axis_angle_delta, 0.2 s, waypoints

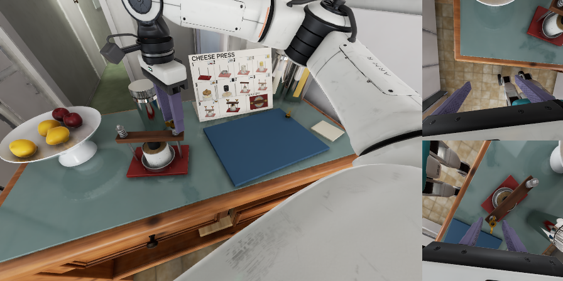R 483 -123 183, 0 0 -100, 99 16 0, 56. L 347 272 229, 0 0 -100, 0 -100 0, 128. Base. Head -31 46. Camera 139 -41 456, 59 -36 -72, -52 -86 0

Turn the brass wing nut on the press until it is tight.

right position: 0.0 0.0 0.0; rotation: -0.03 0.06 1.00 5.2; gripper: 1.6
left position: 0.0 0.0 0.0
base: 0.0 0.0 0.0
